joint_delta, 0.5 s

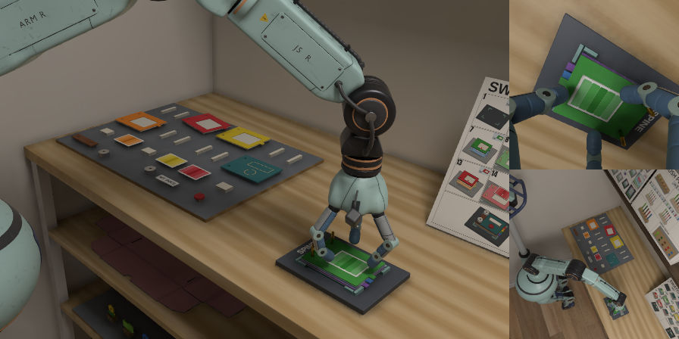R joints 46 51 73 7 50 -141, 406 -452 48, 0 -1 -100, -1 100 -1, 62, tips 0 -39 141, 34 19 141, -34 19 141. Torso joints 272. Base. Camera -264 -878 580, 64 62 -44, 70 -71 2

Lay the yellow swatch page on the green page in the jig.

R446438566497489588482t500505497i493496495m507496495
